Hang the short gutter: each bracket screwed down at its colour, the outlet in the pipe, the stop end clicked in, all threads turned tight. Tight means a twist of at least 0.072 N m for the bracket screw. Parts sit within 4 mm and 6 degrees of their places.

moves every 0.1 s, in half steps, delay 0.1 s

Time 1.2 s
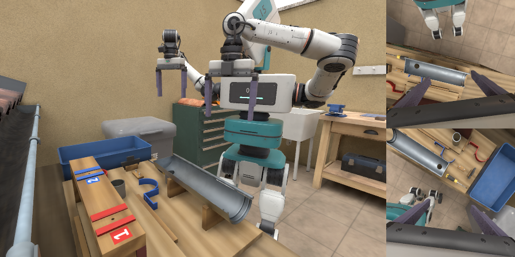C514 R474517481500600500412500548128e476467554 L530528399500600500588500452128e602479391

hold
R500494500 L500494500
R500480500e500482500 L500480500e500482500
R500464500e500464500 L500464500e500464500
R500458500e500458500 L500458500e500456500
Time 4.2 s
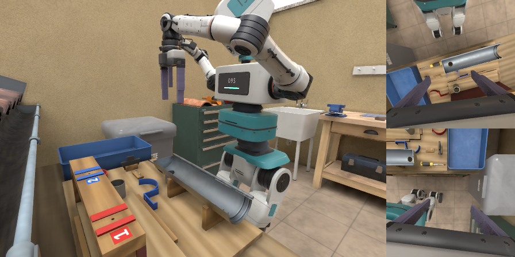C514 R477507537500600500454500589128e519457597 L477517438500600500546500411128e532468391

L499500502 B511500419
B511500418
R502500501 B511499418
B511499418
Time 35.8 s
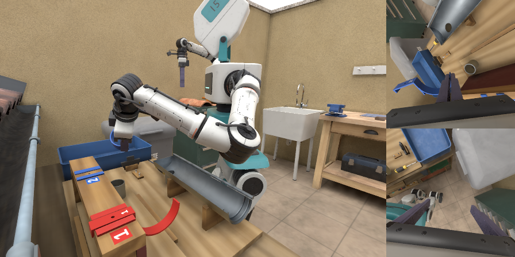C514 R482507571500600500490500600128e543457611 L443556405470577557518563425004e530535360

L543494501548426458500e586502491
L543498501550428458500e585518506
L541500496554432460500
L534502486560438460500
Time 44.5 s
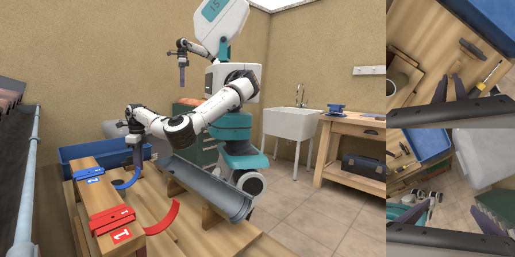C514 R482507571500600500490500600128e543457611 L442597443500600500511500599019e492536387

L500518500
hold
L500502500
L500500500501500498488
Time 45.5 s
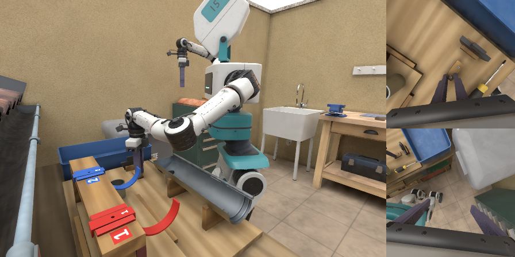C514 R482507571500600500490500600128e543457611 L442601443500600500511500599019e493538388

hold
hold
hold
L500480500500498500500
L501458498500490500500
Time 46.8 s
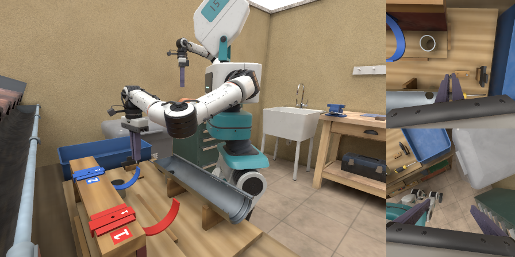C514 R482507571500600500491500600128e543457611 L443577431500600500420500559008e494524377

L506456429499398497500e529468462
L507458427500398500500e535462458
L510460426500398500500e535466463
L510464426498398499500
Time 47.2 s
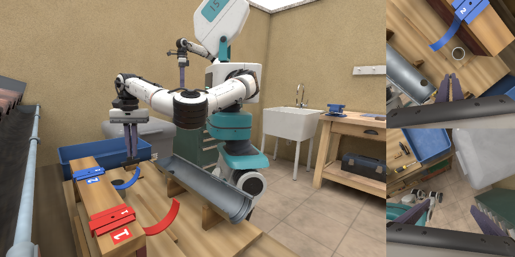C514 R482507571500600500490500600128e543457611 L445567415500600500401500485008e501516368

L509466423498398499500
L511468424500398500500
L513472423500398500500
L513476423500398500500
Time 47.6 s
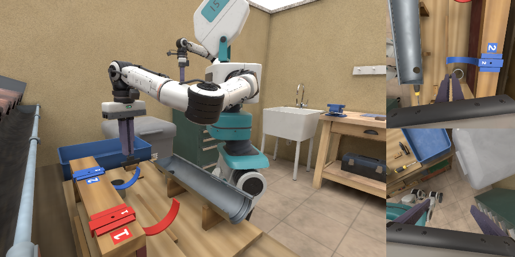C514 R482507571500600500490500600128e543457611 L447558396500600500449500414008e511511360

L515478424498398499500
L515478424499398497500
L515480424500398500500
L518482421500398500500e540482482
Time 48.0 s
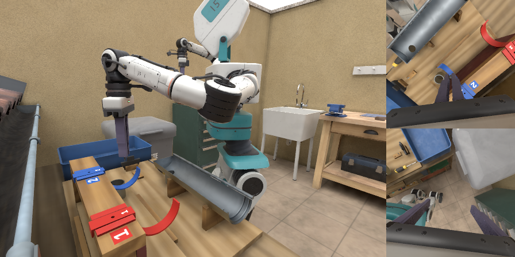C514 R482507571500600500490500600128e543457611 L450553379500600500526500403008e519509356

L522482418498398499500
L522482418498398499500
L522484414498400499500
L523484410498402499500
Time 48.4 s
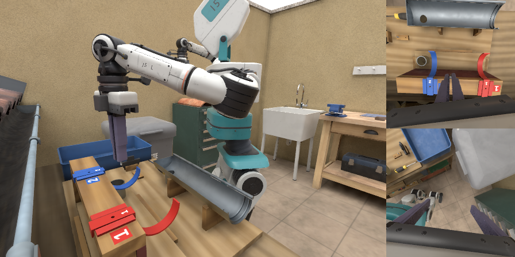C514 R482507571500600500491500600128e543456611 L455549363500600500582500442008e525506354

L524482408499402502500
L523484410499402502500
L523492414498402499500
L520500422498400499500
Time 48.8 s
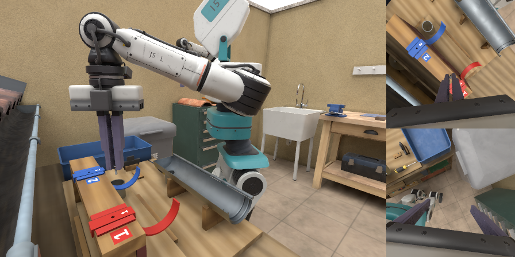C514 R482507571500600500490500600128e543456611 L460546343500600501599500515008e530505352

L516514437498398499500
L512526451497402501500
L508532471497414501500e515500495
L504534484498432499500
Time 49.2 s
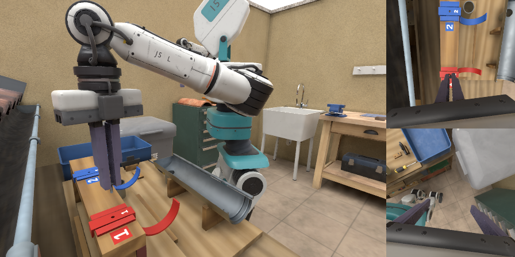C514 R482507571500600500490500600128e543456611 L464549329500600500561500580008e531505352

L501534494500460500500
L500534500500484500500
L500520500
L500506500
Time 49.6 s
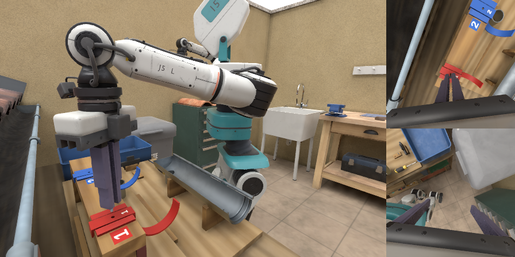C514 R482507571500600500490500600128e543457611 L464556326501600500530500595008e533506352

hold
hold
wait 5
L500502500
L500508500
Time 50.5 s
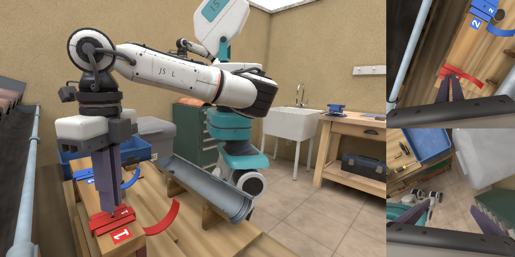C514 R482507571500600500490500600128e543457611 L464557326500600500530500595008e533506352

L500512500
L500512500
L500510500
L500510500
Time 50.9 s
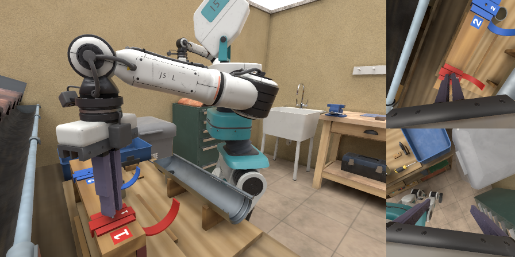C514 R482507571500600500490500600128e543457611 L464559326500600500530500595008e533507352

L500512500
L500512500
L500510500
hold
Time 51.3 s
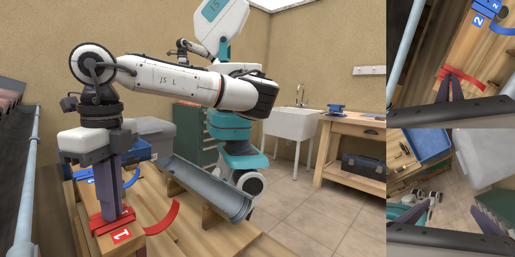C514 R482507571500600500490500600128e543457611 L464562327500600500530500595008e534507351

hold
L500502500500546500500
L500502500500592500500
L500502500500608500500
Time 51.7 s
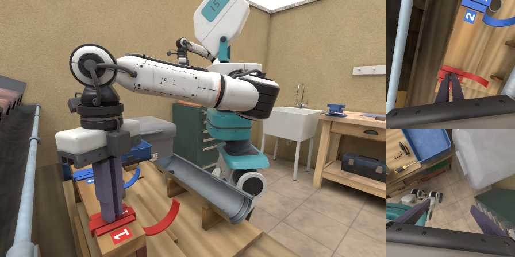C514 R482507571500600500490500600128e543457611 L464562326500600500552500585008e534507351

L500502500500610500500
L500502500500608500500
L500502500500608500500
L500502500500608500500
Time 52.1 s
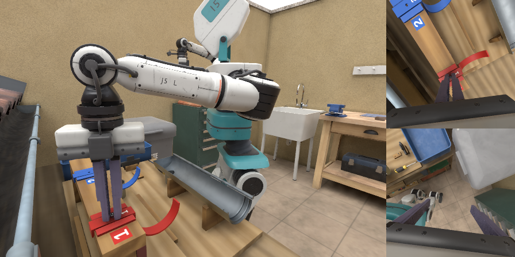C514 R482507571500600500490500600128e543457611 L464562326500600499598500519008e534507351

L499502502500608500500e501492498
L499502502500608500500
L499502502501610498500
L499502502501610498500
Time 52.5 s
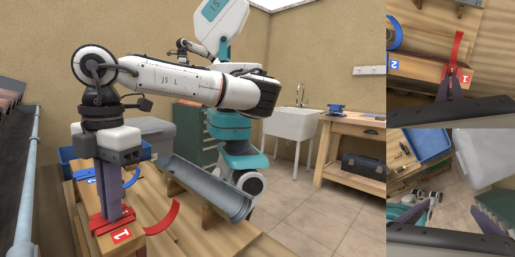C514 R482507571500600500490500600128e543456611 L464562326499600500580500440008e535506351

L499502502500608500500
L499502502500608500500
L499502502500608500500
L499502502500608500500
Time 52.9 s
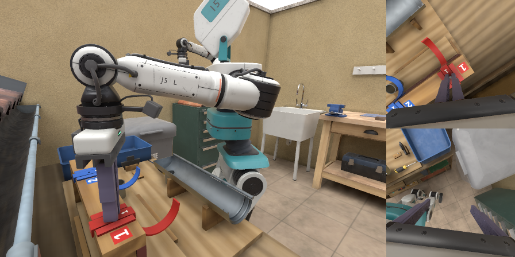C514 R482507571500600500490500600128e543457611 L464562327500600500509500400008e534507351

L499502502500608500500
L499502502500610500500
L499502502500610500500
L499502502500608500500e503494499
